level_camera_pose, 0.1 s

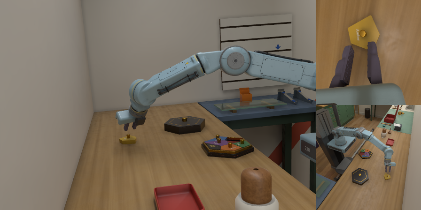R -122 334 1255, -30 77 56, 88 0 47, 24. Camera 404, -1 20 98, 100 7 0
R470583564470577556588500547024

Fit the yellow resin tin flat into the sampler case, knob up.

R469584564470577557588500547024
